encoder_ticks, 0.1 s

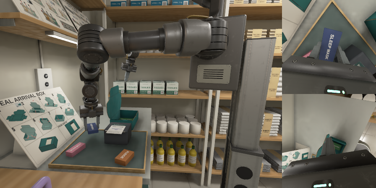R joints 113 18 -115 89 -70 3 24, 640 -187 298, 32 -7 -95, -67 -72 -17, 0. L joints 88 29 -115 81 -56 1 -78, 601 250 80, 11 -10 -99, -66 -75 0, 49. Torso joints 864. Base. Camera 68 820 396, 40 -90 -18, -91 -40 1
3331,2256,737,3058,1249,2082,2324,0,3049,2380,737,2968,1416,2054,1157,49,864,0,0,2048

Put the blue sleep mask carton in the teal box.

3326,2256,736,3057,1252,2078,2323,0,3093,2387,760,3089,1357,2018,1330,43,868,0,0,2048
